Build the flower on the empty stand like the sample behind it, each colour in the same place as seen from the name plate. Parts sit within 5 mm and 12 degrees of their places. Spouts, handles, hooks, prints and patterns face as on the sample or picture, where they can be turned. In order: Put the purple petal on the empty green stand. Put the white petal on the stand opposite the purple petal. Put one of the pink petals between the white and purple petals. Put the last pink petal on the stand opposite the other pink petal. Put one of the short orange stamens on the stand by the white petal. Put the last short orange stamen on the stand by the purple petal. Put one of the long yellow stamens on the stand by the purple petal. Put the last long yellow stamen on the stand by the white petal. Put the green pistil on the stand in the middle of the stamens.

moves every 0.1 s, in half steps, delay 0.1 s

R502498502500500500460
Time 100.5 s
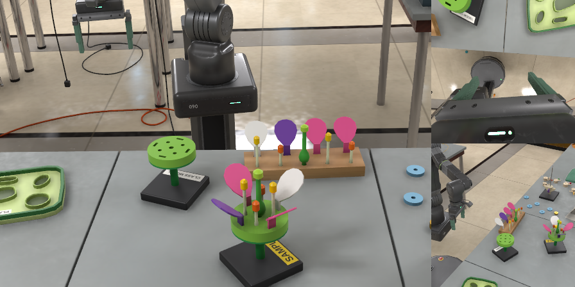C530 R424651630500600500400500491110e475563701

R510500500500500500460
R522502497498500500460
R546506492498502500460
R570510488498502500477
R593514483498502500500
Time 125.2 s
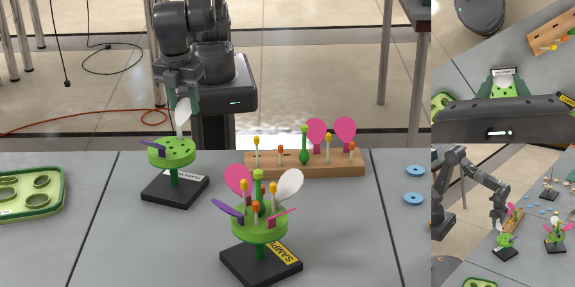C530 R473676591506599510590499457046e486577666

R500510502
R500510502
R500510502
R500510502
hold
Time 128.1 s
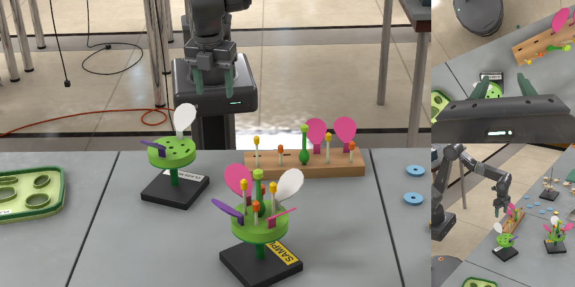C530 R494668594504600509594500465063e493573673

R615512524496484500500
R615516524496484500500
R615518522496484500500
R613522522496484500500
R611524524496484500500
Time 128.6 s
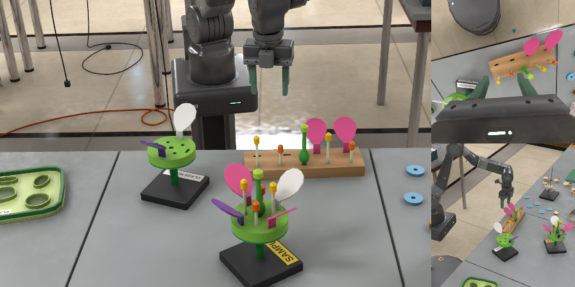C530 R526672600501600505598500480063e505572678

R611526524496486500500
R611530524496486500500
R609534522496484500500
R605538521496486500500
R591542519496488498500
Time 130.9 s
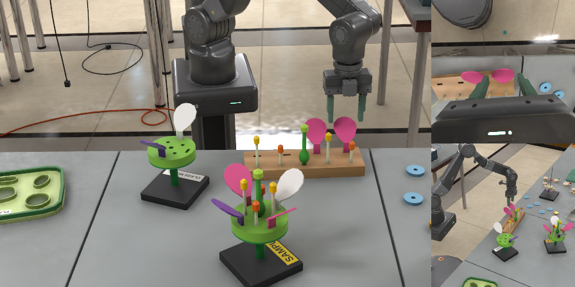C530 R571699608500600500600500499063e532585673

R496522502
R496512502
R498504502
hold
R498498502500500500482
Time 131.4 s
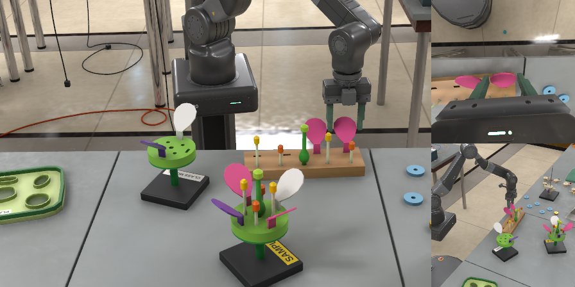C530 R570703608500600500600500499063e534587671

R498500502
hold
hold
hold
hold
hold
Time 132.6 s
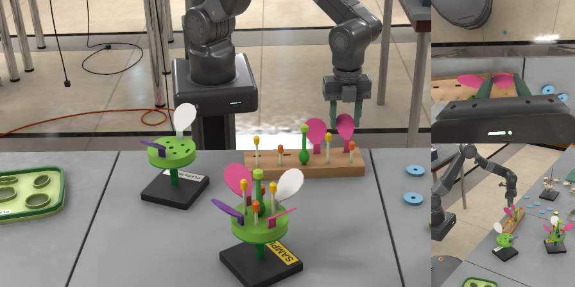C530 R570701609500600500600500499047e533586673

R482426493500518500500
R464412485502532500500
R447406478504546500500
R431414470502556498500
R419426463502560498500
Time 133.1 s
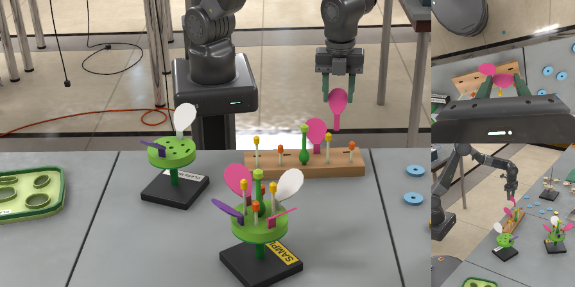C530 R563680605500600501597500476047e524578677

R409438459504562500500
R405448457504564500500
R401458455502564498500
R400466453502562498500
R398474451502562498500
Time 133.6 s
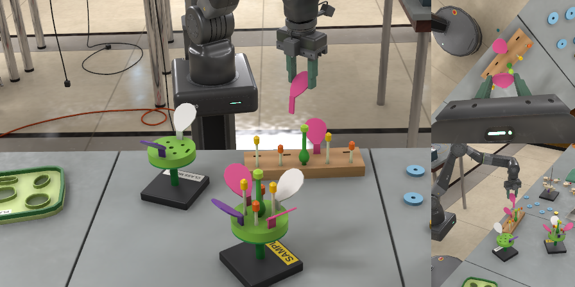C530 R539664593503600503566500425047e511575676

R396480451502564498500
R396488451500564496500
R396492451500562496500
R396498451500562498500
R396506451500562498500
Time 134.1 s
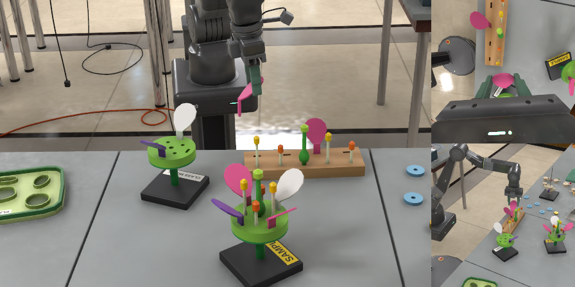C530 R510659579508600501511501401047e500577668

R400514451498558498500
R407522455498550498500
R431530468498536498500
R455536480500524500500
R478532491
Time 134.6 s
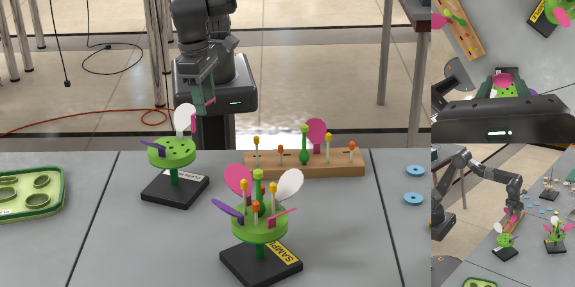C530 R485664566511599496462501407047e490583658

R494524498
R500514502498500500500
hold
hold
hold
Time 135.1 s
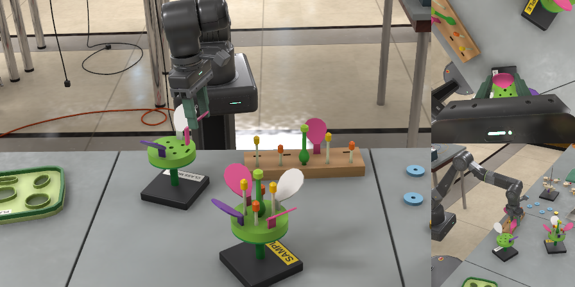C530 R482670564510599496457500410047e489585655

R502500502
hold
R504500504
hold
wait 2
R500500502
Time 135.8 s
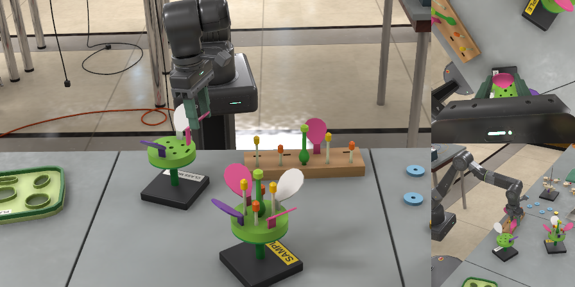C530 R483671565510599496458500409047e489585655

R500506502
R500510502
R500510502
R500508504
R498508504
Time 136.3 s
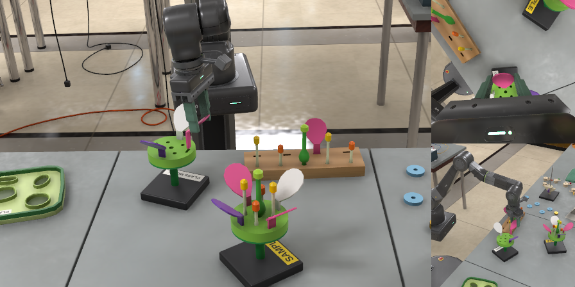C530 R483673565510599496458500409047e489585655

R498508502
R498510502
R498508504
R498506504
R498506504
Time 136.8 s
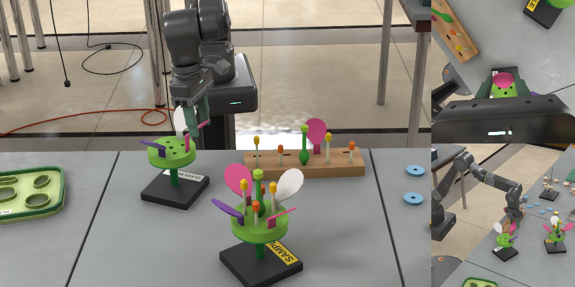C530 R482676565510599496458500409047e489586654

R500508502
R500508502
R500508502
R500510504
R500510504
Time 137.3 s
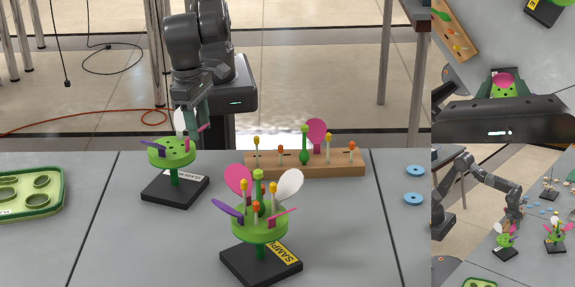C530 R482678565510599495458500409047e489586654

R500508502
R500508502
R500508502
hold
hold
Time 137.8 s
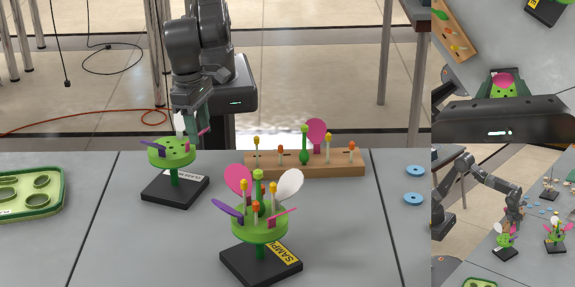C530 R482680565510599495458500409047e489587653

R500502504500500500517
hold
hold
hold
R500496502
R500488502
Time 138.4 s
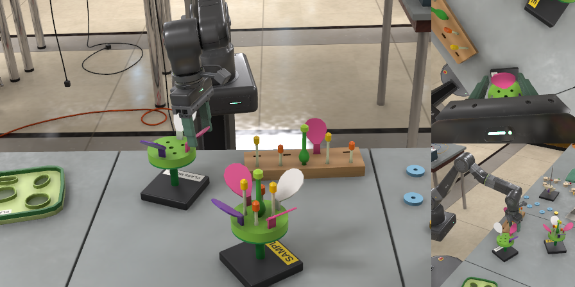C530 R482681565510599495458500409064e489587653

R498476502
R496462504
R498450506
R516452515500506500500
R537464525500514500500
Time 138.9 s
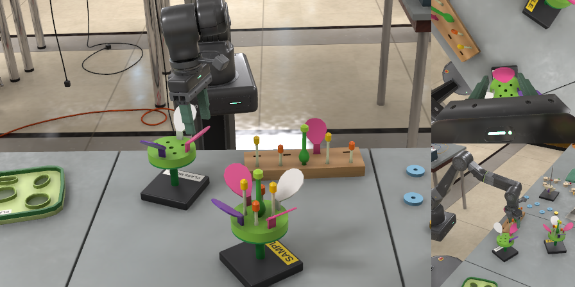C530 R482672566510599495457500410064e488584655

R565478540500524500500
R586490551500532500500
R596500557500540500500
R598508559500546500500
R596516559500548500500
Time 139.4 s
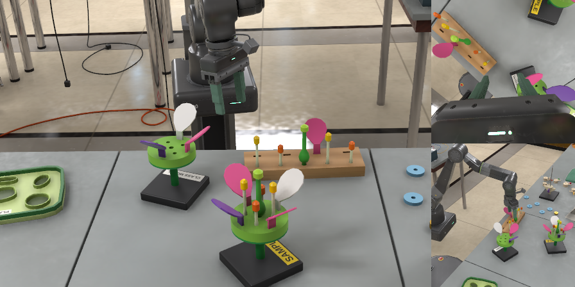C530 R502668578508599492433500426064e496576668

R596520559500546498500
R596522557500546498500
R596526559500548500500
R594530559500548500500
R592534557500548498500
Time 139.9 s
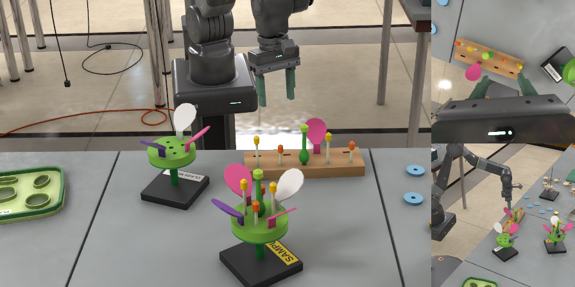C530 R529675594504599489407499463064e506572679

R586540555500544498500
R580546551500540500500
R563548540500530500500
R541548527500518498500
R520540515500510498500
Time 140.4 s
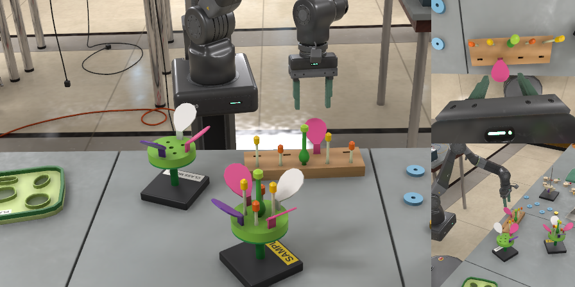C530 R551688607499599488400499498064e518574682

R504528506
R498516502
hold
R498500502
hold
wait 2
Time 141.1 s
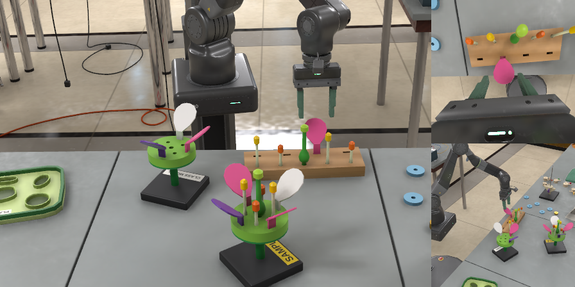C530 R552693608500599488400500501064e521576679

hold
hold
R496496502
R494496502
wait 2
R498518502
R498536500
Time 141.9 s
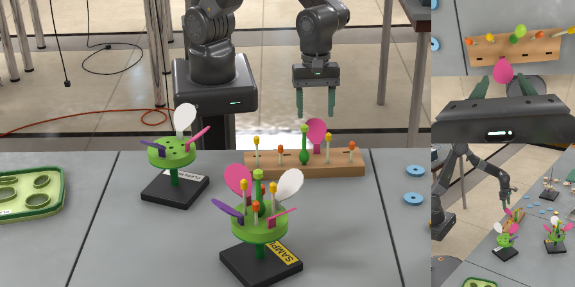C530 R552694608500599488400500501064e521576679

R498540500
R498534502
R498524502
R498514502
hold
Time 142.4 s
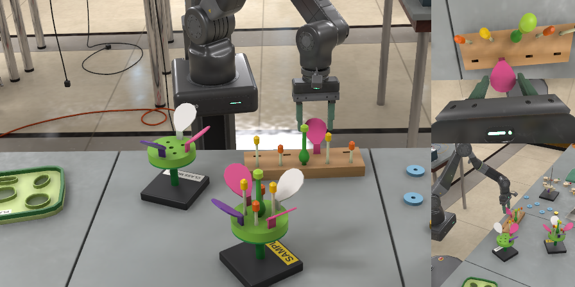C530 R552703608500599488400500501064e524580675

hold
R498498502500500500481
hold
R498500502
hold
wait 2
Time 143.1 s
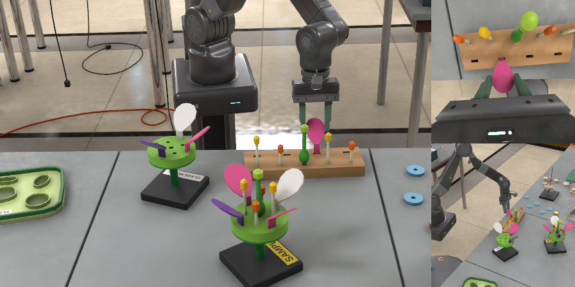C530 R552703608500599488400500500047e525580675

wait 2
R498494502
R498484504
R498470504
R494460504500498500500
R478448499500494500500
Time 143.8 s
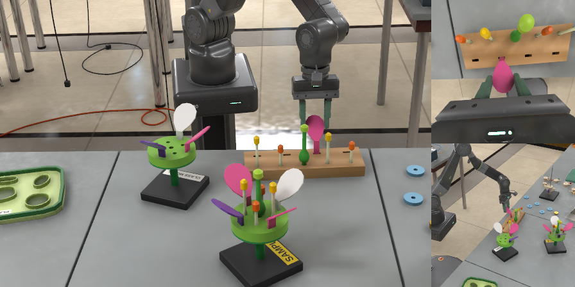C530 R552700608500599488400500501047e523579676

R456436493502490500500
R428430486502482500500
R409430479502474500500
R399434477504470500500
R395440475504466502500
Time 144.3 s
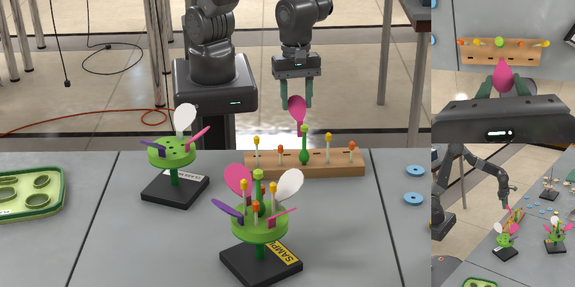C530 R537684605501599490401500486047e511572682

R393446474502464502500
R391450474502464502500
R389454476504464502500
R389458474504464502500
R389460472502464504500
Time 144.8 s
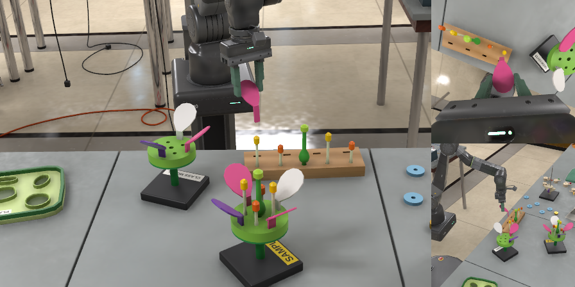C530 R507669597503600494411500454047e498569683

R387464474502464504500
R385468474502464504500
R385472472502464504500
R383480472502462504500
R383488474502464504500
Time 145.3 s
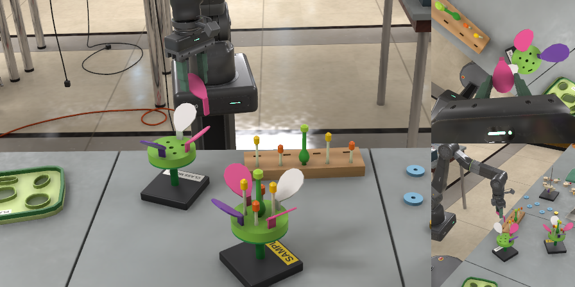C530 R476660589502600497432500427047e488571678

R389502474500468504500
R399518477500470504500
R428538486500478504500
R460548493500486502500
R486540498
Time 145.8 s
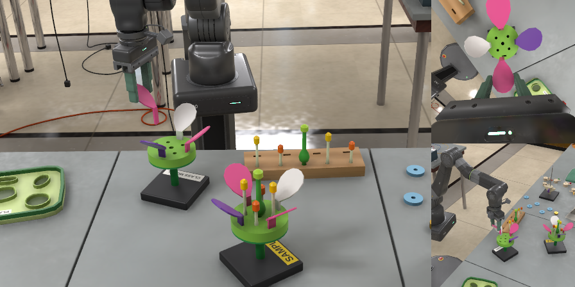C530 R448663582500600499456499410047e477577667

R498528500
R502516502
hold
R502500502
hold
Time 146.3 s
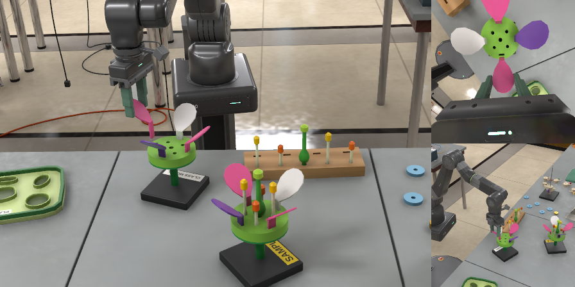C530 R446670582500600499458499409047e476579664

hold
R502498502
hold
R504498502
R506498502
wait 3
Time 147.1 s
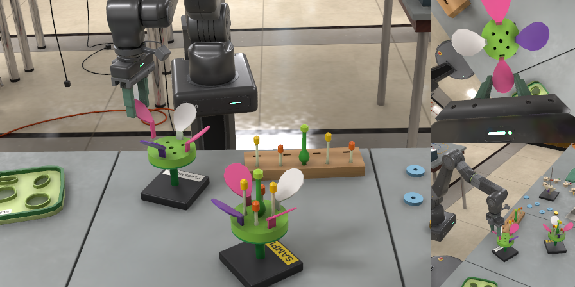C530 R446670582500600499458499409047e476579664

R500500502
R500506502
R502510502
R502510502
R502508502
R502508502
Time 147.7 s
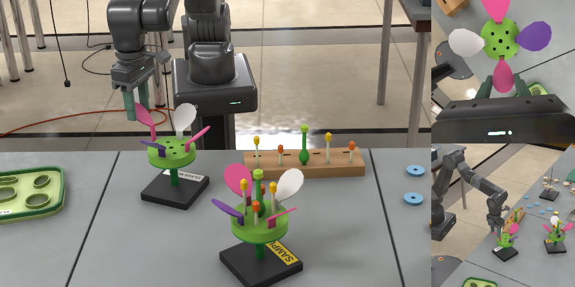C530 R446673581500600499458499409047e476579663

R504508502
R504508502
R504508502
R502506502
R502506502
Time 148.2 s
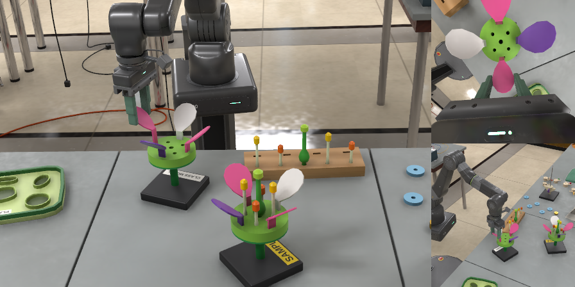C530 R447675581500600499458499409047e476580662

R502508502
R502508502
R502510502
R502510502
R502510502
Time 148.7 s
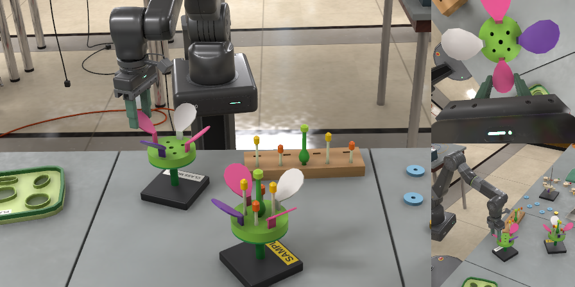C530 R447678581500600499458499409047e476580662

R502510502
R502510502
R502506502
hold
hold
R502502502500500500517
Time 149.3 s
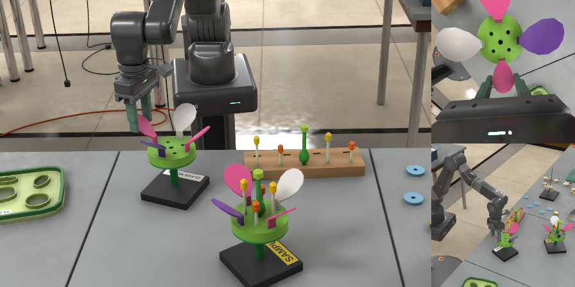C530 R447680581500600499458499409047e476581661

hold
hold
R500498502
R500492502
R500482502
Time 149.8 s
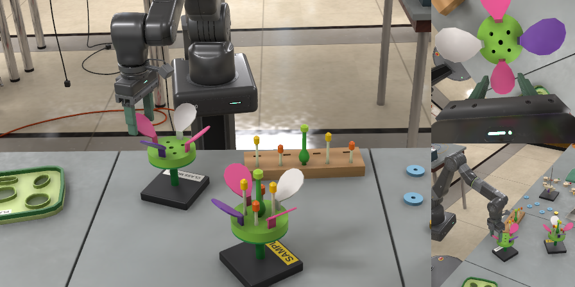C530 R447680581500600499458499409064e476581660

R502468502
R502456504
R512452504
R532454505
R560466506500500500462
